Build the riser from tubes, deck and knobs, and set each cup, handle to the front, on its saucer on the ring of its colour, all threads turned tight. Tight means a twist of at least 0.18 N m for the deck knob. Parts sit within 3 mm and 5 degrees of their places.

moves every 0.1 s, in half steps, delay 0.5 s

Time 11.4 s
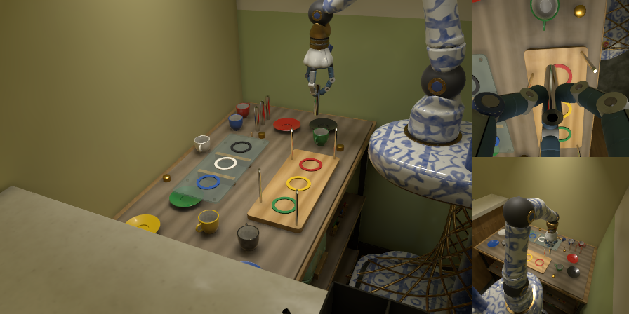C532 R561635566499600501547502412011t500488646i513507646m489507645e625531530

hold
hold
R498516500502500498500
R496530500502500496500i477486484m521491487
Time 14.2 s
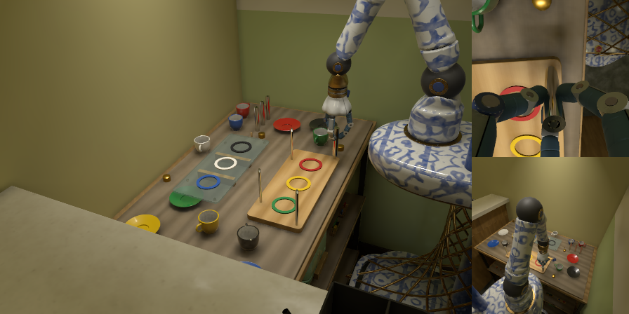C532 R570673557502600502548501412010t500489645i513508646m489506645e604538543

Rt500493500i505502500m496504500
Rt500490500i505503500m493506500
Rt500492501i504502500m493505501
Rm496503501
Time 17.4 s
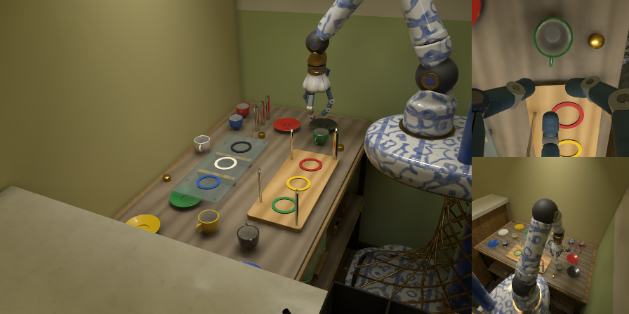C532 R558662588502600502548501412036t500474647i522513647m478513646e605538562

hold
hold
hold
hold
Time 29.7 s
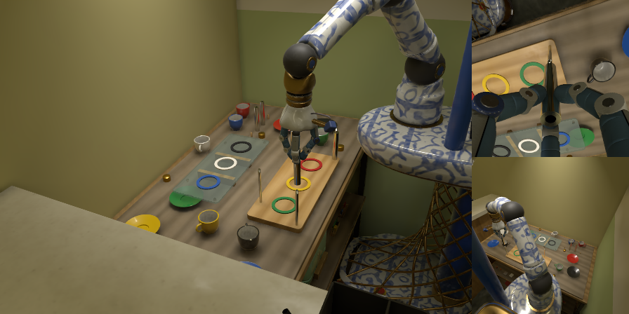C532 R527639475497600502403498475011t500487646i511507646m488507646e589550521

R500506500
hold
hold
hold
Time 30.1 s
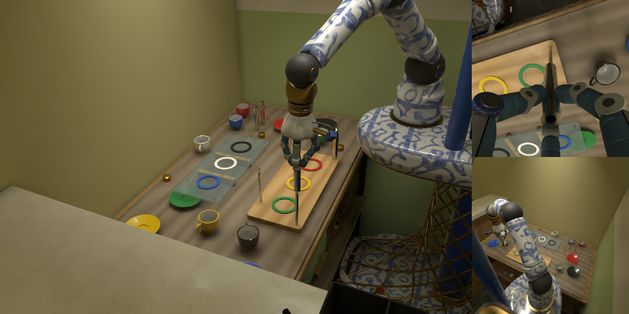C532 R527643475497600503403498475011t500487646i511507646m488507646e588551520

R502514500
R502534500
R500552500
R500564500
R500570500
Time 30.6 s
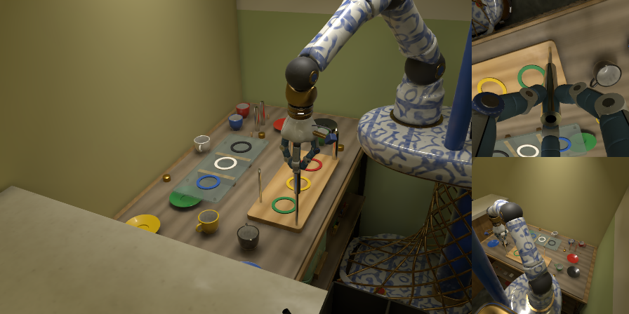C532 R527644475497600503403497475011t500487646i511507646m488507646e588551520

R500572500
R500566500
R502556500500500502500
R502542500
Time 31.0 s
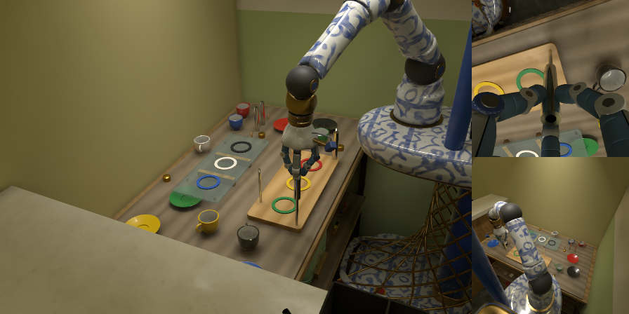C532 R527653475497600503403498475011t500487646i511507646m488507646e585554518

R502526500t499512494i482493490m520489487
R502512500t500504498i494497497m507496496
Rt500499500i501500500m499500500
R500500500t500499500i501501500m499500500
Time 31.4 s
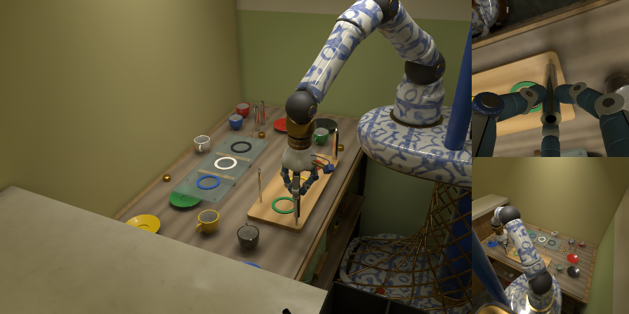C532 R526668475497600503403498475011t500487646i511507646m488507646e581560514

Rt500498500i502501500m499501500
Rt500498500i502501500m499501500
Rt500494500i505503500m496503500
Rt500492500i507504500m493504499
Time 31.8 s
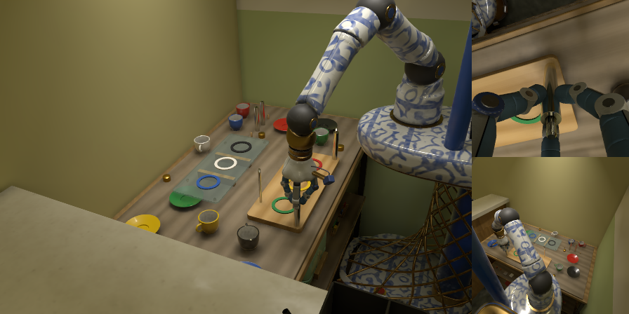C532 R527673475496600503403497475013t500486646i512507646m486508646e580561513

Rm495503500
hold
hold
hold
R500478500
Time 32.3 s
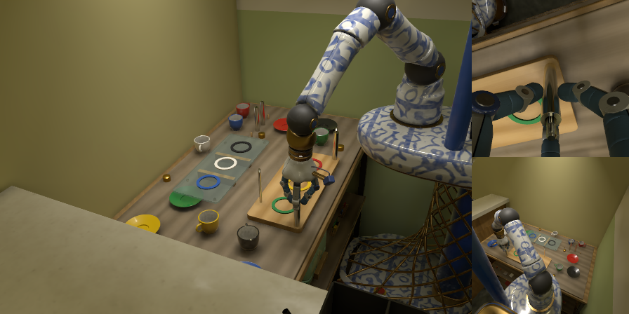C532 R527673475496600503403497475024t500480646i517510646m482511646e580561513

R500454500t500497500i502501500m498501500
R500434502
R500422508
R498426532m499500500
R494440558
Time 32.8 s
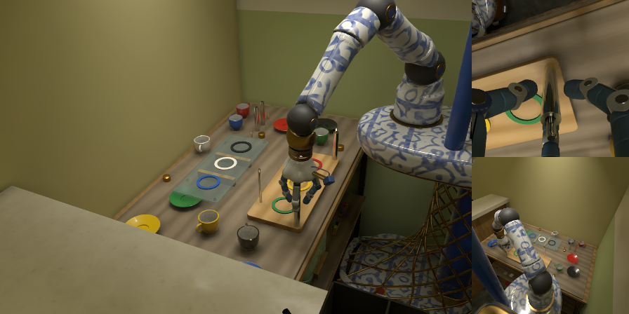C532 R527673475496600503403497475031t500477646i520512646m479512647e580561514

R487458582500500498500
R485472598
R487482604
R487488606
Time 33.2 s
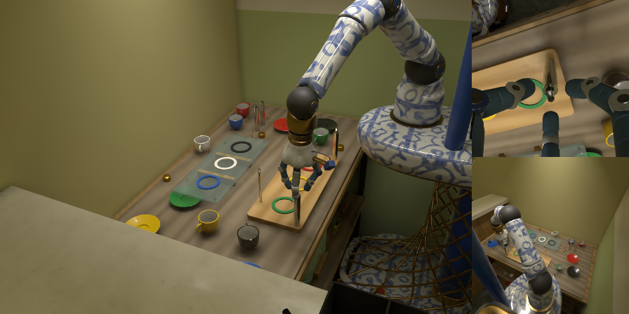C532 R527658476496600503403497475036t500474646i522513646m478513647e585553519

R485496606500500498500
R485500608
R487502608
R487504606
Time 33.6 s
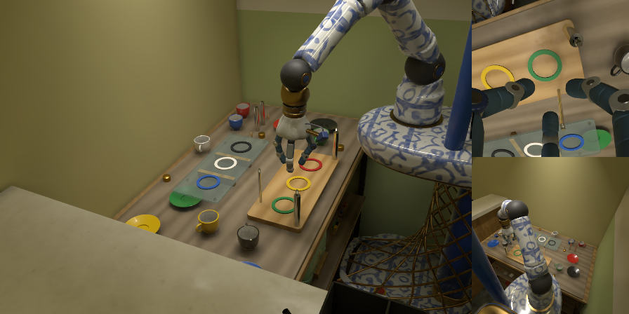C532 R524650495496600502403497475036t500474646i522513646m478513647e588546530

R485508606e496498532
R485510606e492502530
R487510606500500498500
R487512608
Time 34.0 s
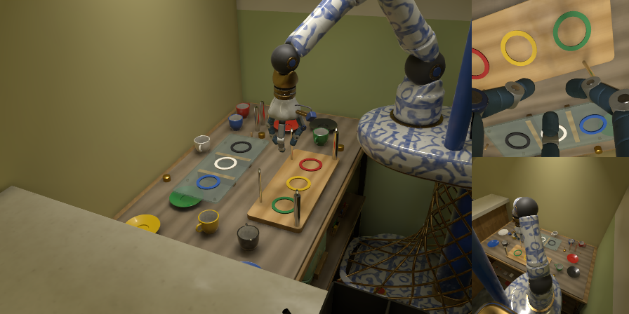C532 R521649518497600502403498474036t500474646i522513646m478513647e589543540

R487512606
R487514606
R485514606
R485516606500500500500
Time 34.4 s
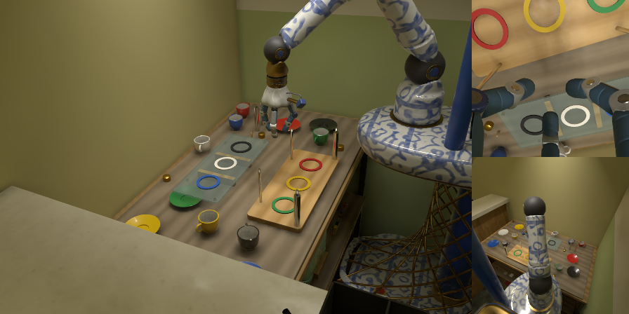C532 R519651541498600502403499474036t500474646i522513646m478513647e587544548

R487516606
R487516606
R487518604
R485520604500500500500
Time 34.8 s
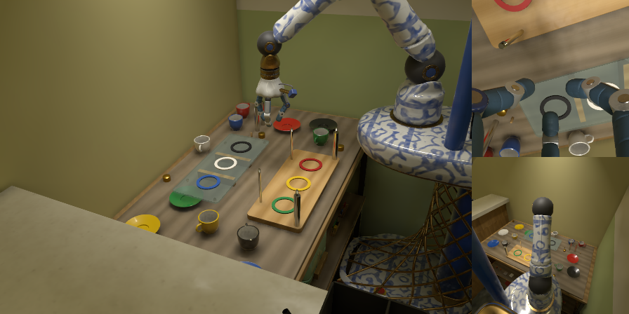C532 R516654565499600501403499474036t500474646i522513646m478513647e584546558

R485520604
R487520604
R487518602502500500500
R489518594
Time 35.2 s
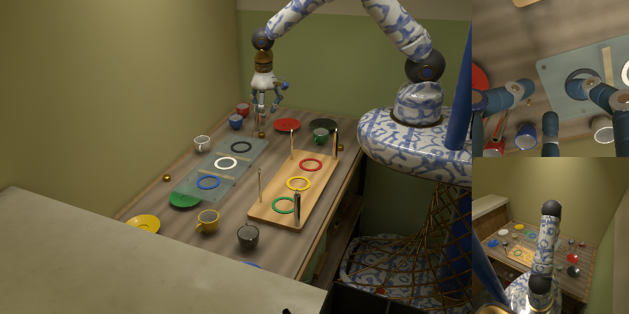C532 R513657588499600501403500474036t500474646i522513646m478513647e579552568

R491516574
R494512550
R496506524
hold
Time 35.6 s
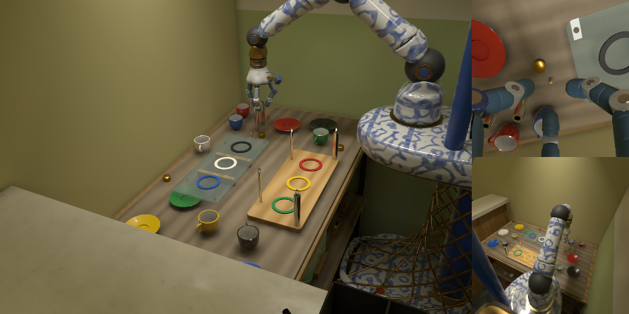C532 R510662611500600500403500474036t500474646i522513646m478513647e574562580

R500498500
R500498500500500500500
hold
hold
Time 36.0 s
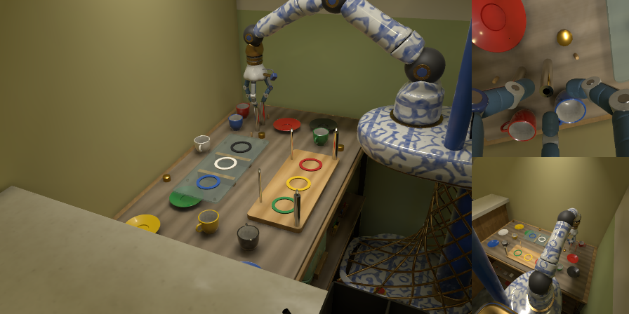C532 R509665625501600501403501474036t500474646i522513646m478513647e572568587

R500516500
R498534502
R498546504
R500550502t500502500i499499500m503498500
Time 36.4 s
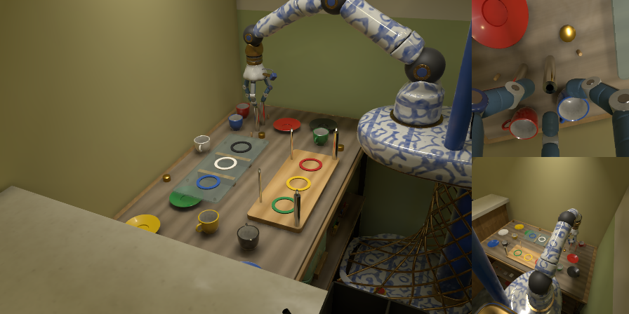C532 R509665626500600501403501474036t500474646i522513646m478513647e572568587

R500542502t500508500i494496500m507496500
R500528500t500511500i491494500m510494500
R500514500t500511500i490494500m511494500
Rt500505500i491495500m505497500
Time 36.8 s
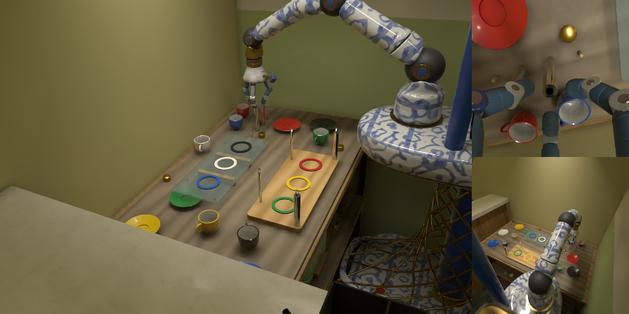C532 R508670626500600501403501474036t500474646i522513646m478513647e570571588

Rt500504500i496498500m505497499
Rt500504498i496497497m506497496
Rt500511494i487493491m515492490
Rt500517490i479488485m523487484
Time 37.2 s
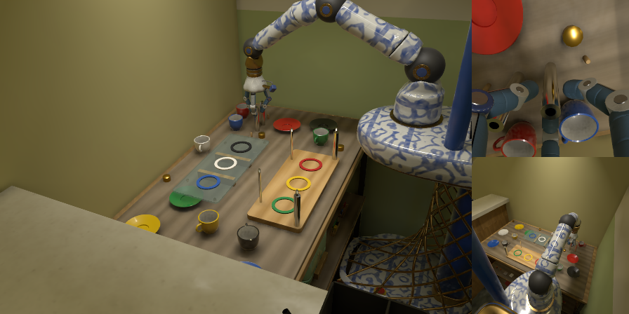C532 R508678626500600501403501474021t500482646i517510647m484509647e568575589

R500496500t500518490i477487484m523487484
R500480500
R500458500
R502434500500496500500
